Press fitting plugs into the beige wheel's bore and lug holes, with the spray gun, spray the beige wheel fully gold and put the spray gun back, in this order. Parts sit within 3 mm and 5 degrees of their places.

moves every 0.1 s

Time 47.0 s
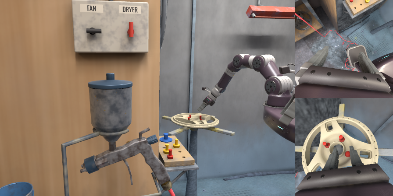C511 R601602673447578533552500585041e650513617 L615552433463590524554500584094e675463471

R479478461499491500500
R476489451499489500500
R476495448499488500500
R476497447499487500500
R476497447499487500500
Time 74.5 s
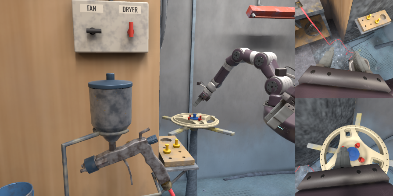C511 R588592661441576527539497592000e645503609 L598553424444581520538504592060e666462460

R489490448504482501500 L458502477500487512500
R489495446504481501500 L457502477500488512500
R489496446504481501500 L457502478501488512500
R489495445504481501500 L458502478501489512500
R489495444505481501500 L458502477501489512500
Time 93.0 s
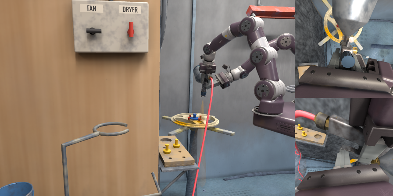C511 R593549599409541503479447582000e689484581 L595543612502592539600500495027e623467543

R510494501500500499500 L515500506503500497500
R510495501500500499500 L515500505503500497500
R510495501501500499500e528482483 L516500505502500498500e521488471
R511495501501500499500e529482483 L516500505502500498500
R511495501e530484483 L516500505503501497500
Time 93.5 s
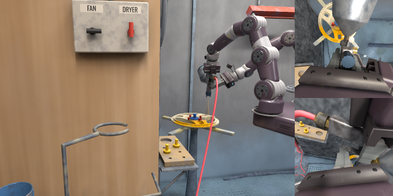C511 R600549599410544505479448583000e693479580 L603543612506592538600496494027e625467542

R510495501500500499500e529484483 L516500506503500497500e518488471
R510495501e530484482 L516501505502500497500
R510495502501500499500e529484482 L516501506e518490471
R510496502501500499500e530486482 L516500506503500497500
R510496501500500499500e531486481 L516500505503500497500
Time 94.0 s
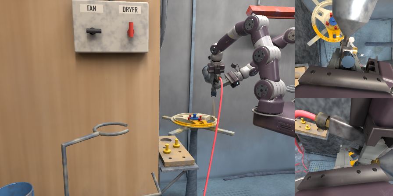C511 R608549599412547506478449583000e697476579 L611543612510592538599492492027e627466541

R510496501500500499500e530485481 L516500505503500497500e518488470
R510496503501501499500e529485482 L515501507503500498500e517492473
R510497505e529486482 L515501509503500497500e517493474
R510498510502500499500e528488484 L515502514504499497500
R510499515503499498500e525487486 L516502519505499498500e515490474
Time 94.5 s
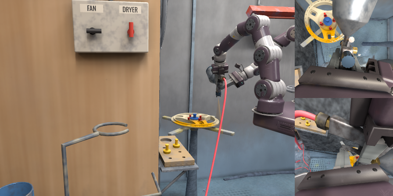C511 R616550602414551508478449583000e700472578 L618544615514591539599489490027e629466542

R509500520503499499500e521487489 L515503524506500498500e516492474
R506501522504500500500e519490490 L512504525506500497500e511496486
R495499517 L500503521506498498500e509494485
R483497510503498502500 L488501514505497501500e508492482
R476495504502497503500 L481499508504497502500e507491478
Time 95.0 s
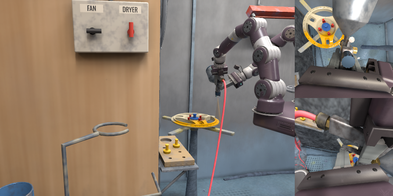C511 R616552610414551509476446581000e698472583 L618545622514589543599489490027e628468546

R474494500501498504500 L479499504504498502500
R474494499501498504500 L479499503503498502500
R474494499501498505500 L479499503503497503500
R474494500501498505500 L479499504503497503500
R474494500500498504500 L479499504503497502500
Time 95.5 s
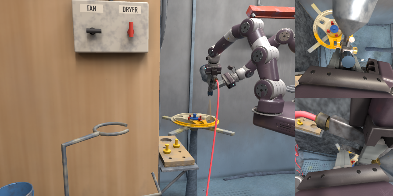C511 R604552609411546507477444580000e691476586 L607545622508589545600494493027e625469547

R474494499500498504500 L479500504502498502500
R474494500501498505500 L479500504502498502500
R474494500501498505500 L479499504503497503500
R474494500500498504500 L479499504503497503500
R474494499500498504500 L479500504503498502500
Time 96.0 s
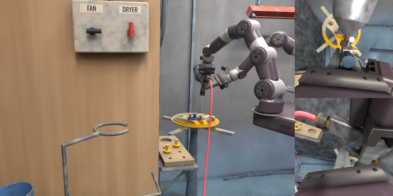C511 R593552609409542505478443579000e683480588 L596545622502589545600500495027e621470548

R474494500501498505500 L479500505502498502500
R474494500501498505500 L479500505502498503500
R475494500500497505500 L479500505503498503500
R475494500500497505500 L479500505503498502500
R474494500500498505500 L478500505503498502500
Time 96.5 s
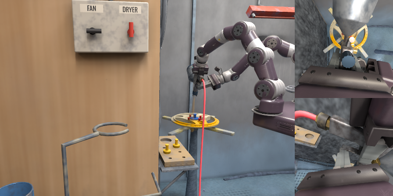C511 R581551609407536502479441578000e676486590 L583545622497590544600505498027e617472550

R474494500500498504500 L478501505503498503500
R474494500500498504500 L478500506503498503500
R475493501501498505500 L479500506502498503500
R475494501500498505500 L479500506503498503500
R475494501500498505500 L479501506503498503500
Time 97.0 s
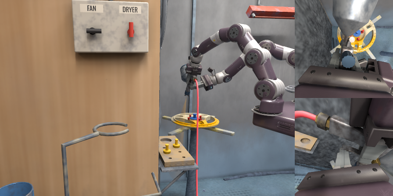C511 R569552610405531500480441578000e669492592 L571545623490589545599511501027e612475552

R474494500500498505500 L478501506503498502500
R474494501500498505500 L478501506503498502500
R474494502500498505500 L479501507503498503500
R475495506501498505500 L480502511503498503500
R477496510502498505500 L482502515504499502500
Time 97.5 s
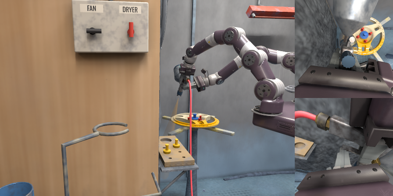C511 R557552611403526498482439577000e662500594 L560546625484588545599516504027e607479555

R483497514 L488504519505499501500
R488497515502499503500 L493503520505500501500
R493495510 L498501515
hold
hold
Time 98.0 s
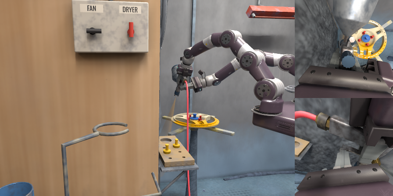C511 R555553616403524497482437576000e659505597 L557546629483587547598517504027e605482558

hold
L500501506
R496494503501500501500 L500501508
R495495508502500502500 L500502513504500500500
R497496513502499502500 L502503518505500500500
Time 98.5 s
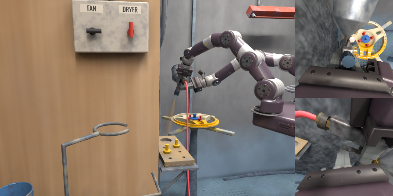C511 R554554618403524498483436575000e659506597 L557547631483586548598517505027e605482558

R504497514502500501500 L508503519505500499500
R511496511502501500500 L515502517505501498500
R516494505502501499500 L521500511504502497500
R518492501501500498500 L523499506503502497500
R519493499501500498500 L523499505504501497500
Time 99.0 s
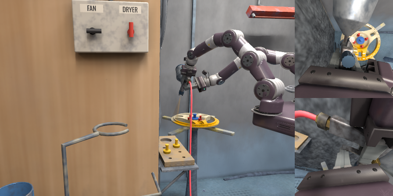C511 R563554621404528501482435574000e664502599 L566547634487586550599514503027e608481559

R519494500501501498500 L523501505503501496500
R518494500500501498500 L523501506503502496500
R518494501500501498500 L523501506503502496500
R518494500501500498500 L523500506503501497500
R519494500501500498500 L524501505503501496500
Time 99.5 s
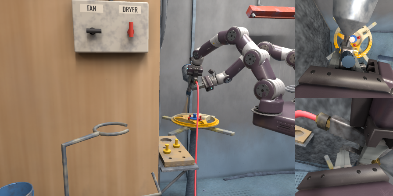C511 R575554620406533504480436574000e670494597 L578547633493586550600508500027e612478557

R519494500500500499500 L524500506503501496500
R519494501500501499500 L523501506503502496500
R518494501500501498500 L523501506503502497500
R518495501500500498500 L523501506503501497500
R519495501500500498500 L524501505503501496500
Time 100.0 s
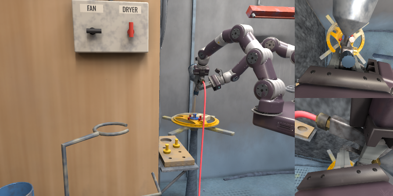C511 R587554620408538506479437575000e677488595 L589547633499586551600503497027e617475555

R519495501500500498500 L523501505503501496500
R518495501501501498500 L523501505502501496500
R518495501501501498500 L523501506502502496500
R518495502500501498500 L524501506503502496500
R518495502500500498500 L524501506503501497500
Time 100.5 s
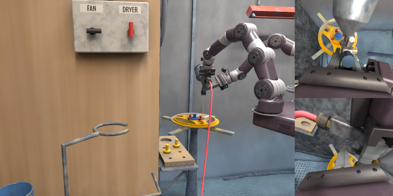C511 R599554620410543509478438576000e684483593 L601547633506586550600497494027e621474554

R519495501500500498500 L524501506503501497500
R519496501500501498500 L524502505502501496500
R518496502500501498500 L523502506502501496500
R518496503500501498500 L523501506503501496500
R518496502500501498500 L523501506503501496500
